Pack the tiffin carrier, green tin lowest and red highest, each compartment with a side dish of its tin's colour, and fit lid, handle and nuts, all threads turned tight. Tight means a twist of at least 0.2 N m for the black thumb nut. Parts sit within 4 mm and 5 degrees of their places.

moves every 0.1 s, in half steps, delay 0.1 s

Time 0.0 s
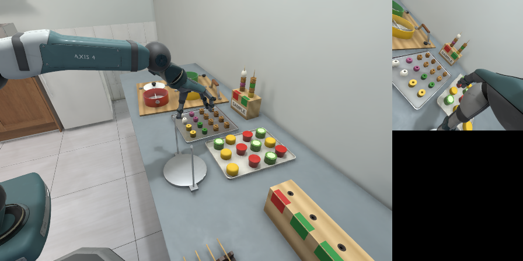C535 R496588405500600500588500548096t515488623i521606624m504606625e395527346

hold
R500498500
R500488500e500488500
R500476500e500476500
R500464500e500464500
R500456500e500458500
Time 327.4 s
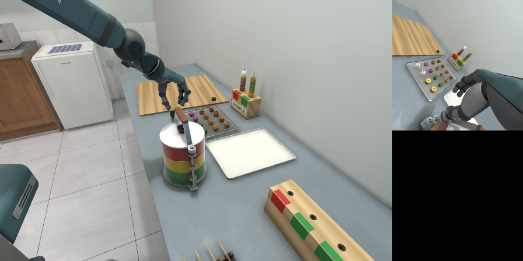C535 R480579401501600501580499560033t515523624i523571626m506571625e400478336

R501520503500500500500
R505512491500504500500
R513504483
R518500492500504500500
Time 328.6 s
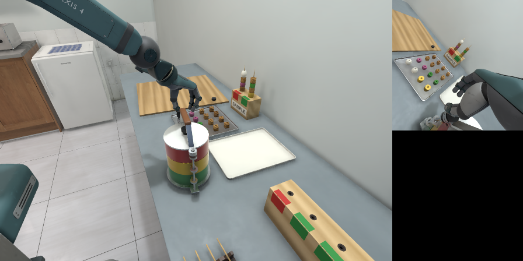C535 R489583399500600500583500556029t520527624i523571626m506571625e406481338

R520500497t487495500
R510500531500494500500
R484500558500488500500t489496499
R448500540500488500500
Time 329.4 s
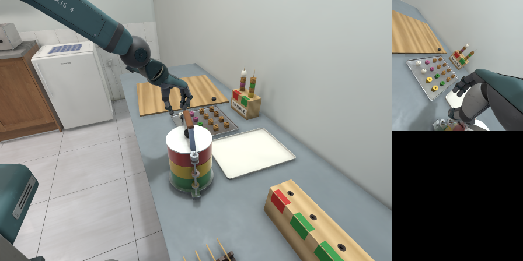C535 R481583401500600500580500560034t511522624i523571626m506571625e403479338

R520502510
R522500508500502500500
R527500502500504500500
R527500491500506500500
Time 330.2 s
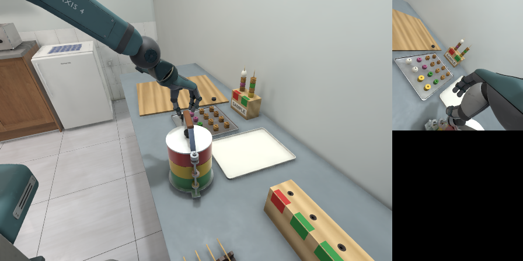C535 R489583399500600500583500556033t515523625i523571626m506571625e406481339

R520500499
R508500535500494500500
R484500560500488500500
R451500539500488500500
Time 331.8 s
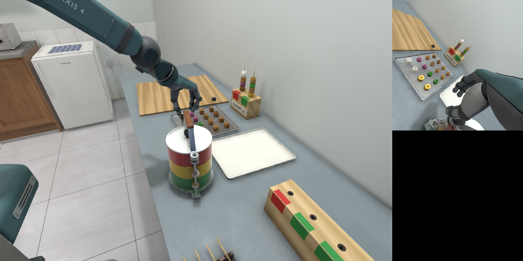C535 R489583398500600500583500556033t515523625i523571626m506571625e407481339

R522500493
R522500500500502500500
R511500500
hold
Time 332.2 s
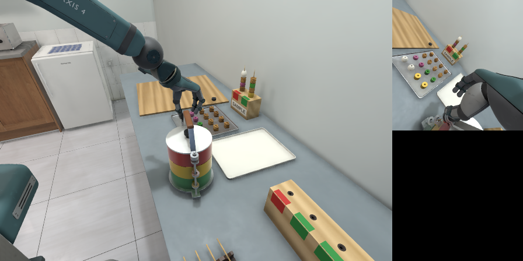C535 R492583397500600500584501554035t518521625i523571626m506571625e408481338

Rt495503499
R501498498t494500499i500503500m500504500
R490492492t494499499
R475480482t493499499m500503500
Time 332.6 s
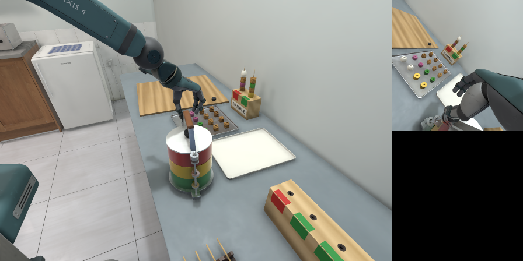C535 R491583396500600500584500554037t519521625i523573626m506573625e408481338

R453464467t492498499
R432450453t493498499
R421444449500500500500t501499500
R421446449t503499501
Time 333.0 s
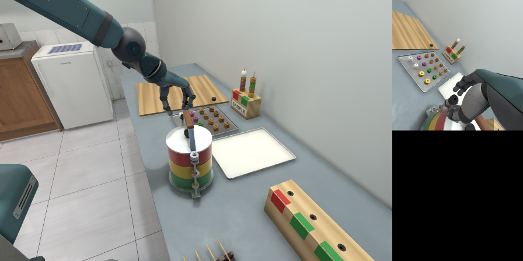C535 R481575389500600500584500554039t511520623i523574626m506575625e398476332

R430452452t504500501
R442460461
R459472472
R476484485
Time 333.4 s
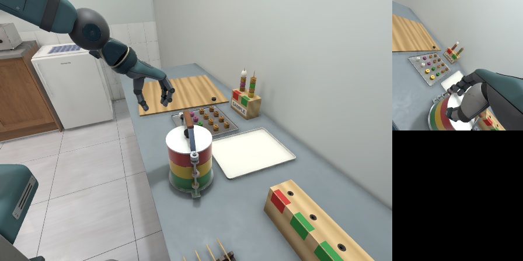C535 R467566380501600500585499553040t515519624i523574626m506575625e380472321

R489492494
hold
hold
hold
R513506505500502500500t500502500i500498500m500499500
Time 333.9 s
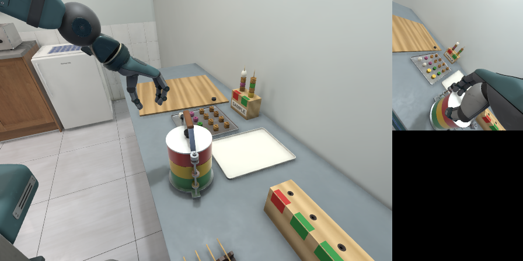C535 R465564378500600500584500553040t515520624i523574626m506575625e376472318

R529512513t500507499i500496499m500497499
R554522527t500502500i500498500m500499500
R571530538t500505499i500497499m500497499
R582534544500502500500t500499500i500499500m500499500
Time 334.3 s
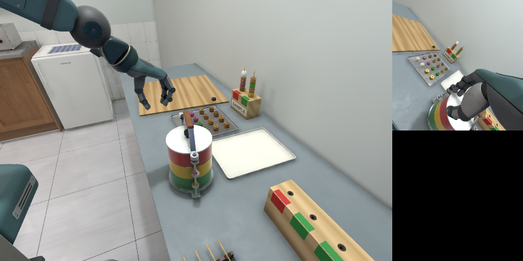C535 R471567381500600500585500553033t515524624i523571625m506573625e383472322

R583534542t500504500i500498500m500498500
R574530536t500500501i500501500m500500501
R560526529t500498500m500499500
R542516520t500497500
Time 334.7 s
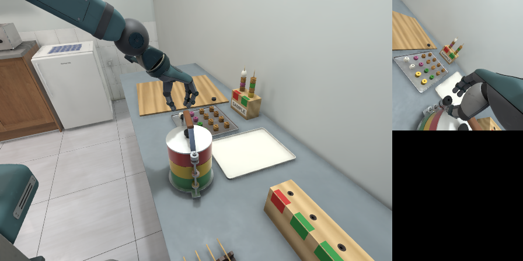C535 R487574390499600499585501552030t515526624i523570625m506571625e399477332

R525510512
hold
R504500501
hold
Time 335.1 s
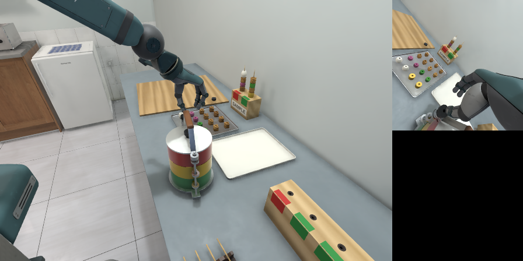C535 R494576393500600499585501552033t515523624i523571625m506571625e405480335

R500500500
R497502501
R492502514500498500500
R486506525500496500500
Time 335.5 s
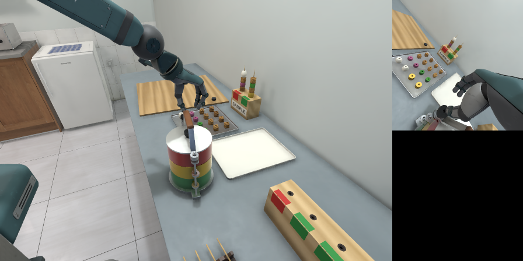C535 R493576393500600500585500552033t515523624i523571625m506571625e405480335

R484516530500494500500
R486526527500494500500
R489528517
R496524505
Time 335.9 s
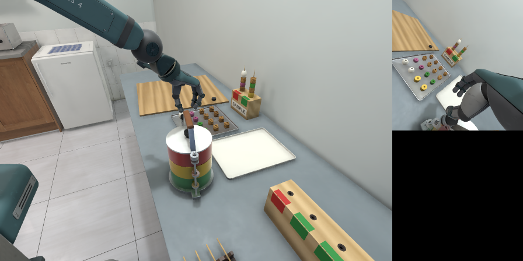C535 R491580398500600500583500555033t515523624i523571625m506571625e406481338

R502514490500502500500
R510506480500504500500
R515500489
R521500501500502500500t498500500
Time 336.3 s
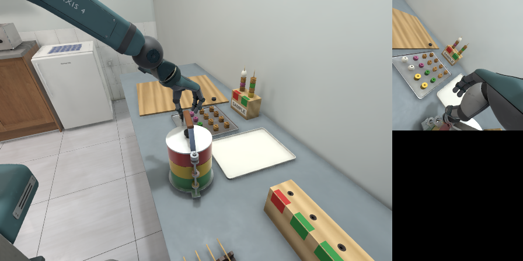C535 R491583397500600500584500554033t519523624i523571625m506571625e407481338

R527500502500502500500t496500500
R532500495500504500500t494502500
R524500481500504500500
R515500471500506500500t491500500
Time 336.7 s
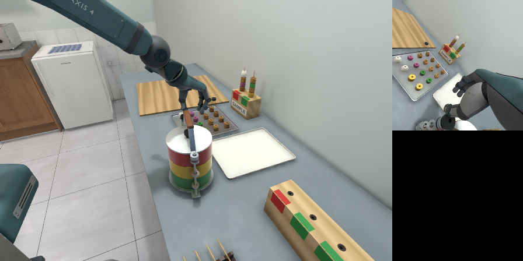C535 R497583397500600500585500552031t520524624i523571625m506571625e410483339

R499502468t492498500
R492502471501502498500t494496500
R503500480500502500500t496494500
R517500494500502500500t500495500
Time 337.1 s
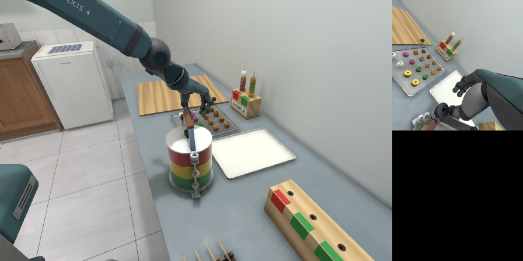C535 R497583391500600500587500549031t511525624i523571625m506571625e410482337

R520500531500496500500t503498500
R503502561500490500500t504500500
R463500552500488500500
R433500518500490500500t502501500
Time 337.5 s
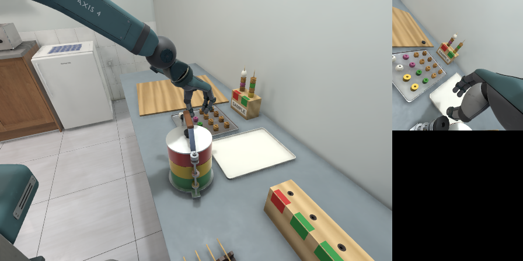C535 R499583398500600500585500553034t514522624i523571625m506571625e412484340

R449498489500496500500
R486498480500502500500
R514500492
R522502504500502500500
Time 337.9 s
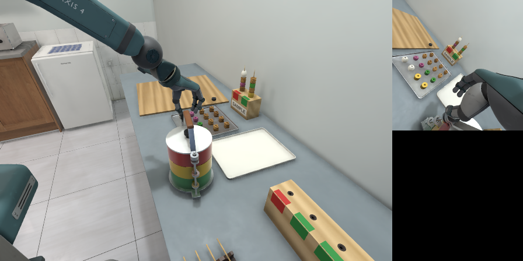C535 R491583396500600500584500554033t518523624i523571625m506571625e407481338

R527500502500502500500t496501500
R531500492500504500500t495502500
R527502480500506500500t492502500
R515502471500506500500t491499500
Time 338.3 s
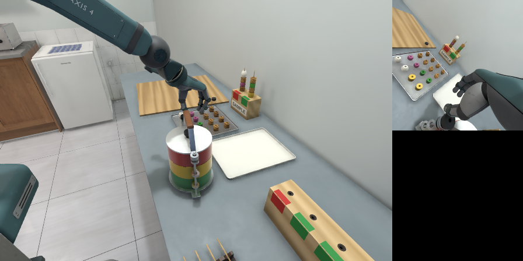C535 R497583396500600500585500552031t520525624i523571625m506571625e410483339

R499502470500504500500t491497500
R491502473500502500500t494495501
R503500482500504500500t497493501
R519500494t500494501
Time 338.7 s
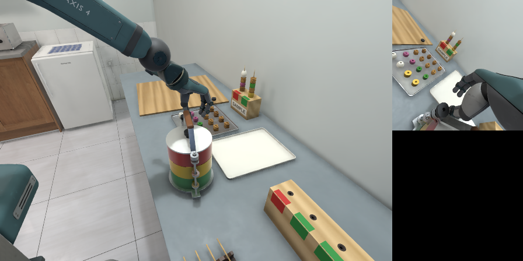C535 R497583391500600500587500549031t511525624i523571625m506571625e410482337

R520500531500496500500t503499500
R503502561500488500500t504501500
R464500551500488500500
R435500518500490500500t502501500
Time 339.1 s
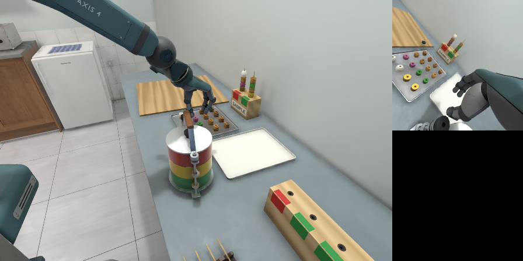C535 R500583396500600500586500552034t513522624i523571625m506571625e412484340

R450498490501496498500
R484498479500502500500
R512502492
R523502502
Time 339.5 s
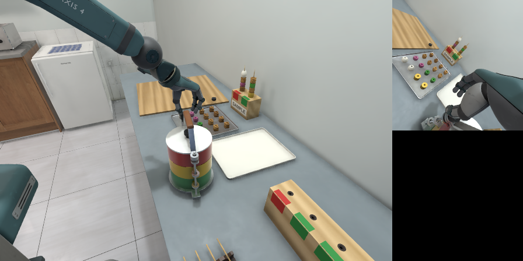C535 R491583397500600500584500554032t518523625i523571625m506571625e407481338

R527500502500502500500
R530500494500504500500t495501499
R526500482500506500500t492502499
R517500472500506500500
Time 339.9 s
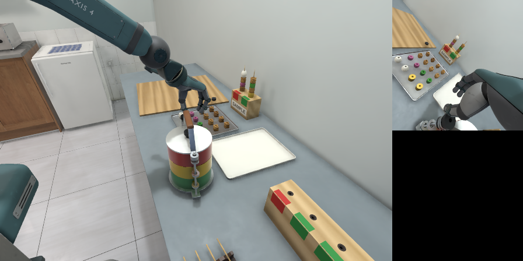C535 R497583396500600500585500552031t521525624i523571625m506571625e410483339

R501502468t491497500
R491502473500502500500t494495501
R503502480500504500500t496494501
R519500488t499494501
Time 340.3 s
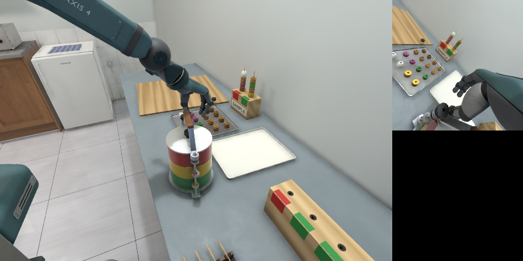C535 R497583391500600500587500549031t511524624i523571625m506571625e410482337

R521500495500502500500t503498500
Rt504501500
hold
Rt502501500
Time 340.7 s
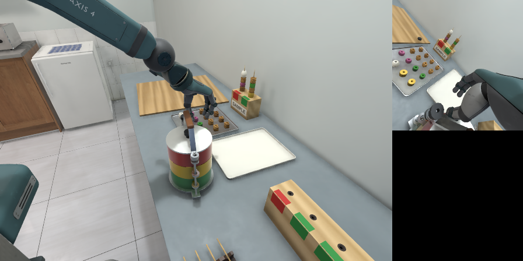C535 R500583390500600500588500548034t514522624i523571625m506571625e411483337

R500500504
R499502538500494500500
R489502569500488500500
R459504553500486500500
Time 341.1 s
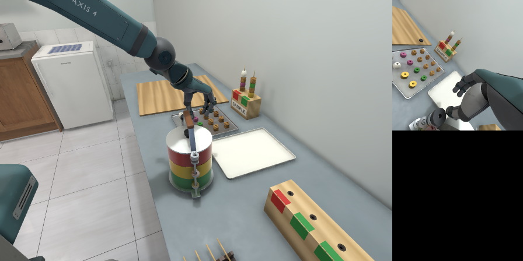C535 R500583394500600500586500550033t515522624i523571625m506571625e412483338

R434502516500490500500
R450498485
R486498480500502500500
R515502493
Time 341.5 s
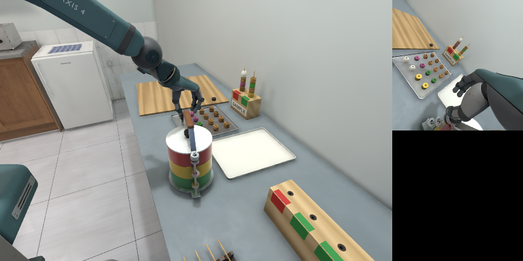C535 R490583397500600500583500555033t515523624i523571625m506571625e408482339

R524502505500502500500
R526500504500502500500
R531500497500504500500t495503500
R527500485500506500500t493504499
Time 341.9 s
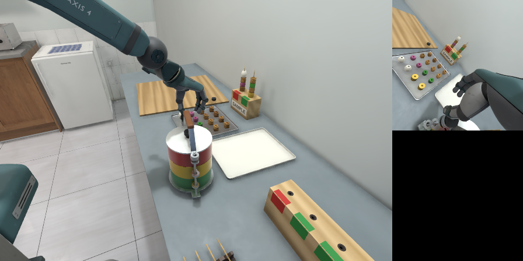C535 R495583397500600500585500553035t521521625i523571625m506571625e409483339

R518500475500506500500t491502500
R501502470500504500500t492499500
R493502472500504500500t494496500
R505502481t496494501
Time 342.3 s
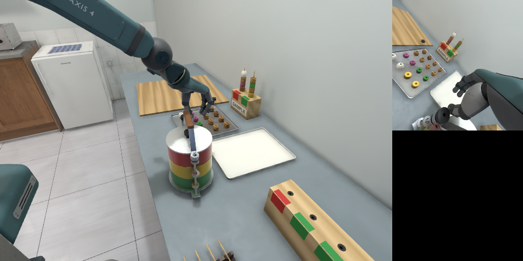C535 R498583392500600500587500550027t513529623i523571625m506571625e411483338

R519502494500502500500t499493501
R516502532500496500500t502497500
R498500561500490500500t504499500
R458500548500488500500
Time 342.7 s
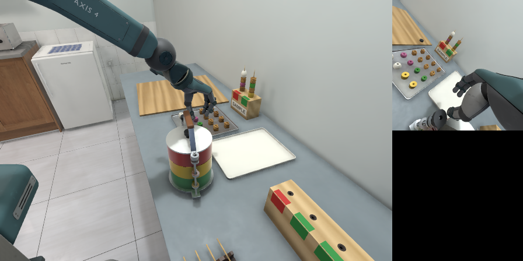C535 R500584395499600500586501551033t512522624i523571625m506571625e412484338

R433500513501490498500
R450498485501496498500t501501500
R489498479500502500500
R514502492
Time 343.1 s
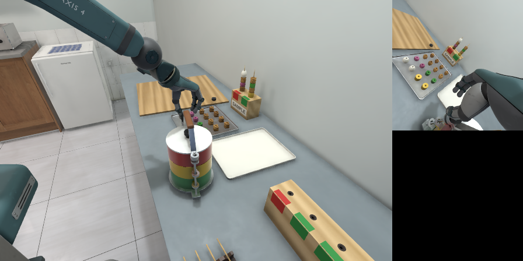C535 R490583397501600500584499555033t515523624i523571625m506571625e408481339

R521502506
R526500504500502500500
R531500497500504500500t496502500
R530500483500506500500t493503500
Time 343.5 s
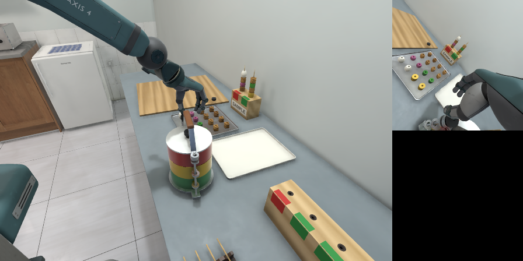C535 R495583397500600500585500553034t521522624i523571625m506571625e409482339

R519500473500506500500t492501500
R501502470500504500500t492498500
R493502472500504500500t494496500
R505502481t496494500
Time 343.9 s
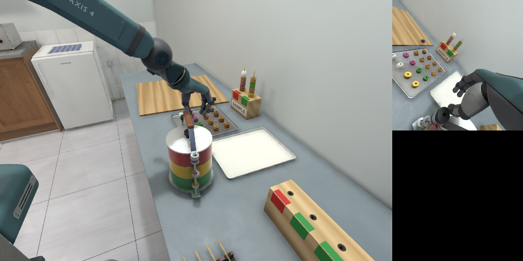C535 R498583392500600500587500550027t513528624i523571625m506571625e411483338

R519502494500502500500t499493501
R516500532500496500500t502497500
R498500563500490500500t504500500
R458502548500488500500
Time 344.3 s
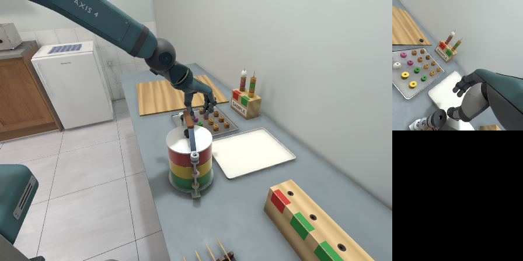C535 R500583395500600500586500551034t512522624i523571625m506571625e412484338

R433500513500490500500
R450498485501496498500
R489498479500502500500
R514502492
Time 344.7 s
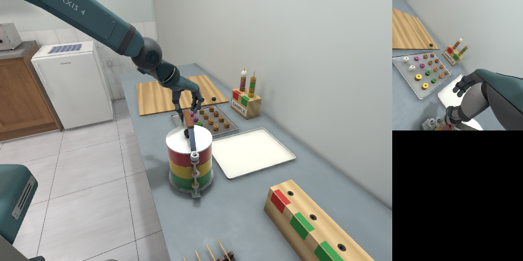C535 R490583397501600500584499555033t515523624i523571625m506571625e408482339

R522502504
R526500504500502500500t497501500
R531500497500504500500t496502500
R529500485500506500500t493503500
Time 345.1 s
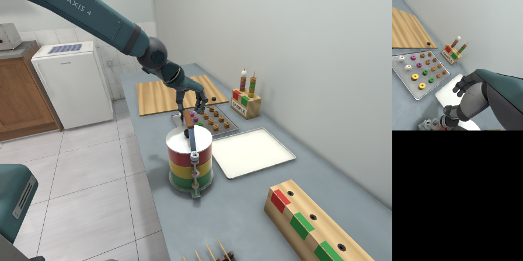C535 R495583397500600500585500553034t521521624i523571625m506571625e409483339

R519500473500506500500
R503502469t491499500
R493502472500502500500t493496500
R503502480500504500500t496494500
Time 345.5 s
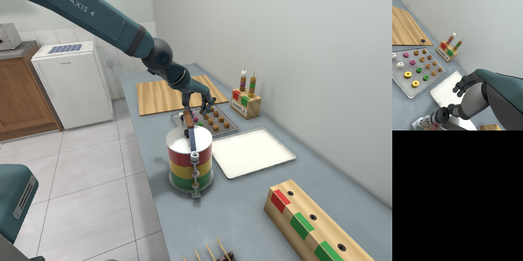C535 R498583392500600500587500550028t513528624i523571625m506571625e411483338

R519502494t499493501
R518500532500496500500t503498500
R498500563500488500500t504500500
R458500548500488500500
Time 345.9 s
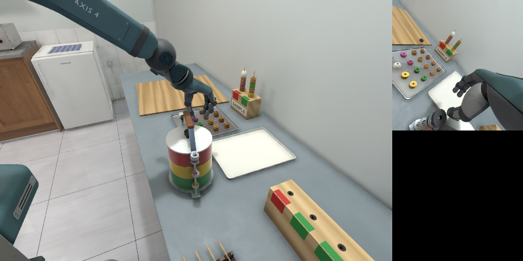C535 R500584395499600500586501551034t512522624i523571625m506571625e412484339

R433500513501490498500
R452498486501496498500
R486500480500502500500
R514502492
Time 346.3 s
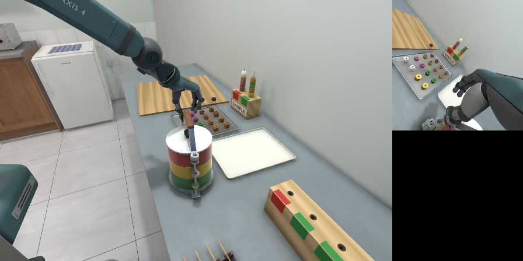C535 R491583397501600500583499555033t515523624i523571625m506571625e408482339

R522502504
R526500504500502500500t497501500
R531502497500504500500t496502500
R528500483500506500500t493503500
